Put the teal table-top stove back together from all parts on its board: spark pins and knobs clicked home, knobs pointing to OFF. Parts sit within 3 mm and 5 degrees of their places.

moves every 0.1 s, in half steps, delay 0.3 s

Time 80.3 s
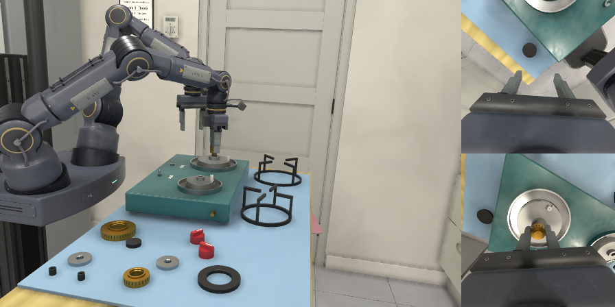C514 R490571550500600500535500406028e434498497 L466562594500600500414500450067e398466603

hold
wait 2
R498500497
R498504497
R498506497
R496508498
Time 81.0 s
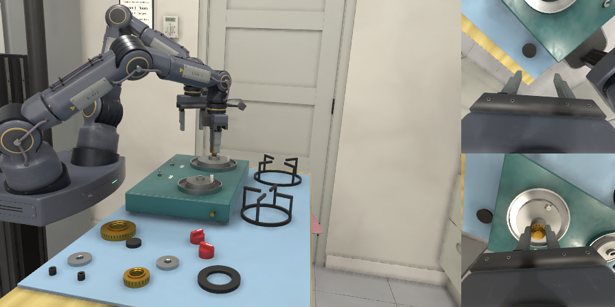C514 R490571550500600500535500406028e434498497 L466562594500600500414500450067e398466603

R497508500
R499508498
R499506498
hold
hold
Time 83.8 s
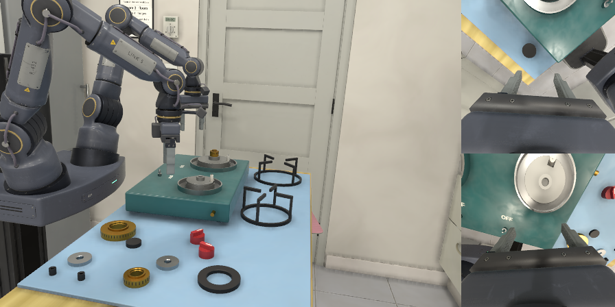C514 R459571489500600501524501403096e402473455 L466562593500600500414500450067e398466603

R441536392500506500500
R449542404500506500500
R457546422
R470544448497502500500
R484532474
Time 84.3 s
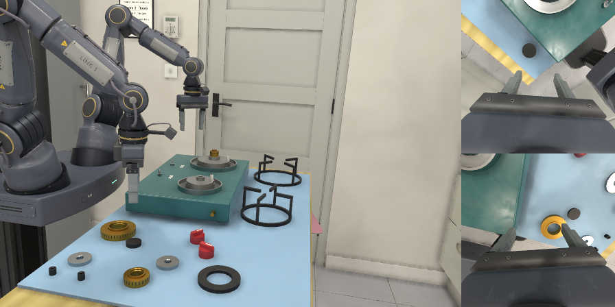C514 R443580459500600501519501402096e386470446 L466562593500600500414500450067e398466603

R492522489
hold
hold
hold
hold
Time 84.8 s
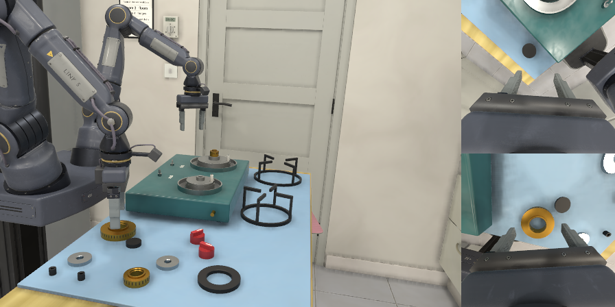C514 R438589448500600500518500402096e386472443 L466562593500600500414500450067e398466603

hold
R500500503
hold
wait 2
R498516501e512508489
R497532500
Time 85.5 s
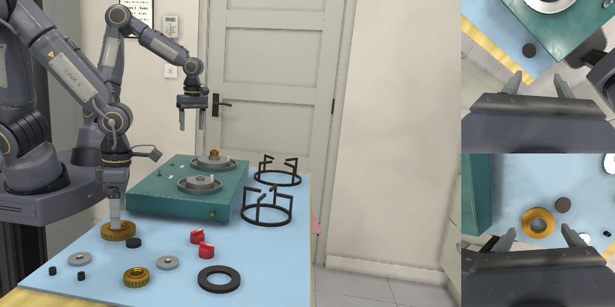C514 R438589449500600500518500402096e387472443 L466562593500600500414500450067e398466603

R497534500
R497528500
R498518501
R498512501
hold
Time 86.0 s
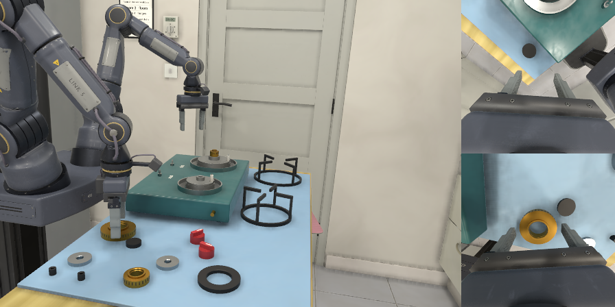C514 R438596449500600500518500402096e391474441 L466562593500600500414500450067e398466603

hold
R497498500500500500473
hold
hold
R500500500
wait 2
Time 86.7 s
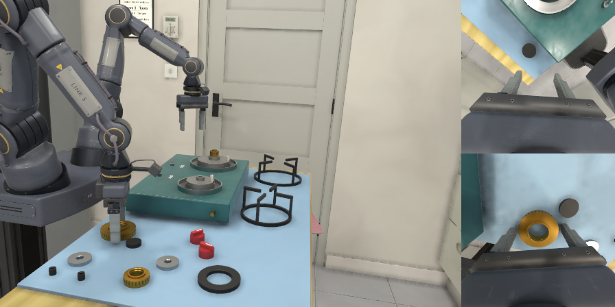C514 R438598449500600500518500402096e393475440 L466562593500600500414500450067e398466603

hold
hold
R498482501
R502462506
R509434523
R521414544
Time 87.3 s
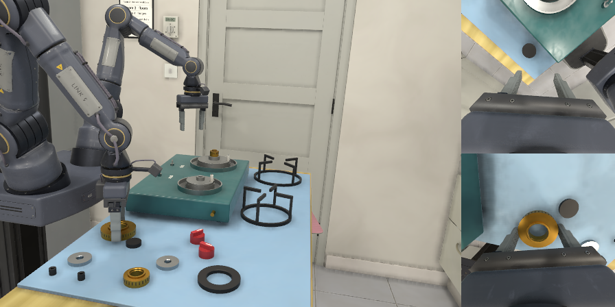C514 R438598449500600500518500402079e394475440 L466562593500600500414500450067e398466603

R534416569
R546426590
R551442601
R553452607
R553462610
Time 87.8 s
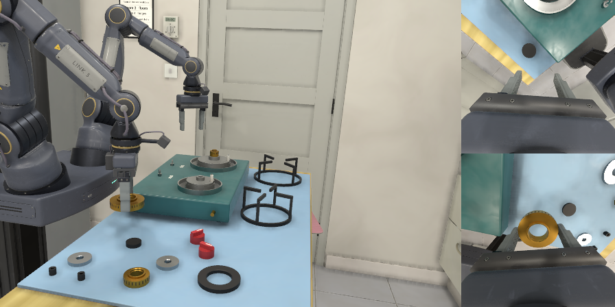C514 R443581458500600500518500402079e385470445 L466562593500600500414500450067e398466603

R555466613
R558472613
R557478612
R556484610
R557486612
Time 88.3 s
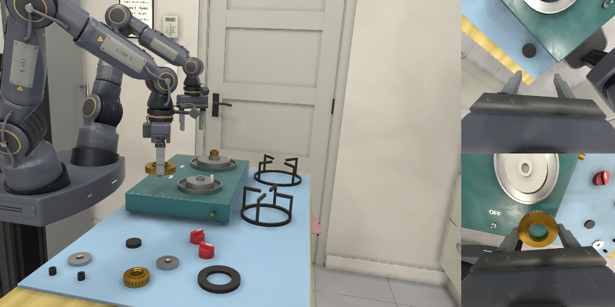C514 R458568488500600499518499402079e399472454 L466562593500600500414500450067e398466603

R557488612
R557492612
R556498610
R554502608
R547506594e547560577
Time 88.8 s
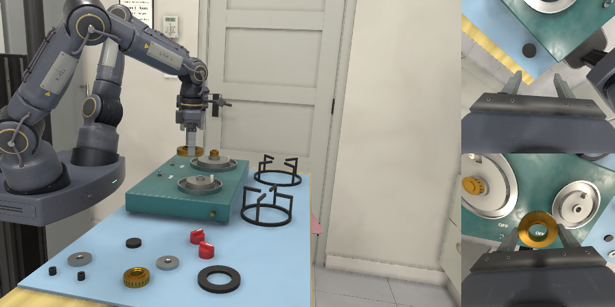C514 R474564519499600499518499402079e418479472 L466562593500600500414500450067e398466603

R537510574
R524514544
R511514519
R503508505
hold
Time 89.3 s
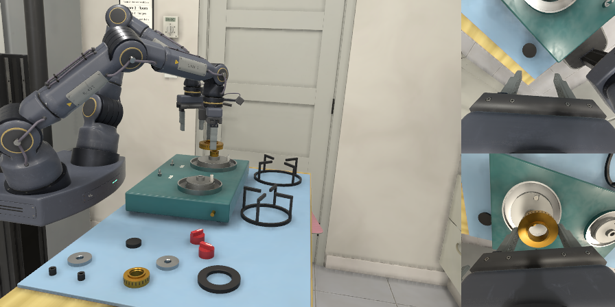C514 R488566547499600499518499402079e431494495 L466562594500600500414500450067e398466603

hold
hold
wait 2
R497496495
hold
hold
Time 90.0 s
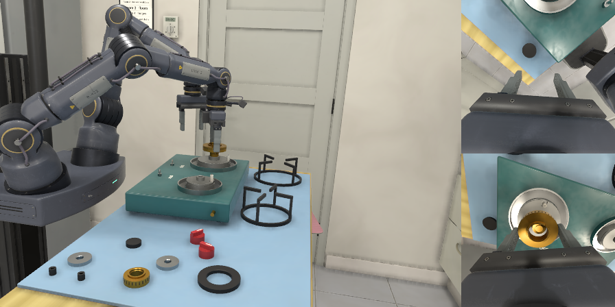C514 R490569550500600500518500402079e433497497 L466562594500600500414500450067e398466603

hold
R499498498
R498500497
R498504497
R498506497
R496508498
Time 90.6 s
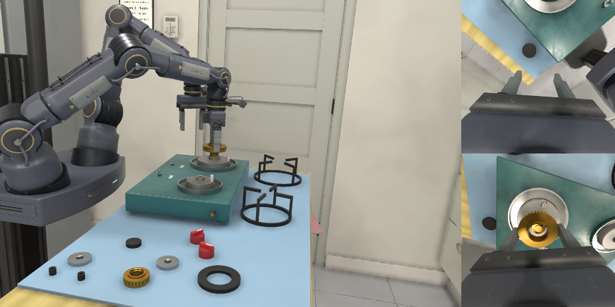C514 R490569550500600500518500402079e433497497 L466562594500600500414500450067e398466603

R497508500
R497506500
R499506498
R498506497
R496506498
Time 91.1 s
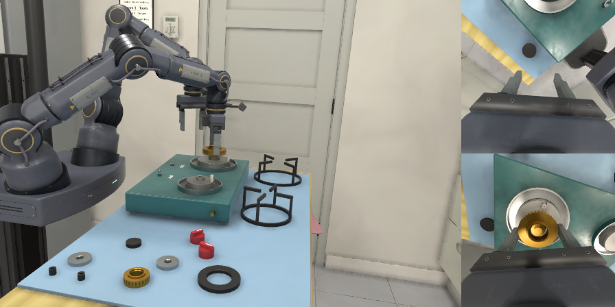C514 R490572549500600500518500402079e433497497 L466562594500600500414500450067e398466603

R497506500
R497508500
R498508497
R498506497
R497506500
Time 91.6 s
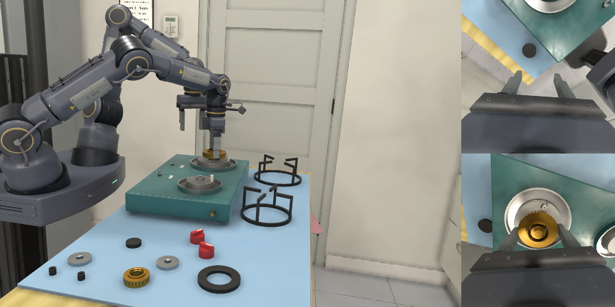C514 R490574549500600500518500402079e434498497 L466562594500600500414500450067e398466603

R497506500
R497504500
hold
hold
R499496498
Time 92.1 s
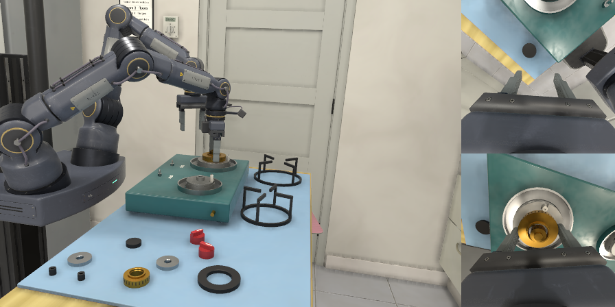C514 R490577549500600500518500402079e434499497 L466562594500600500414500450067e398466603

hold
hold
hold
R496498498500500500510
R496498498500500500509
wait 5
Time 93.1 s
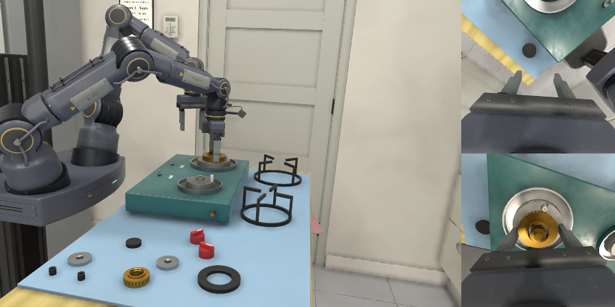C514 R490577549500600500518500402088e434499497 L466562594500600500414500450067e398466603

R497490500
R497476500
R495458486
R491446467500500500476
R484454436
R478474406
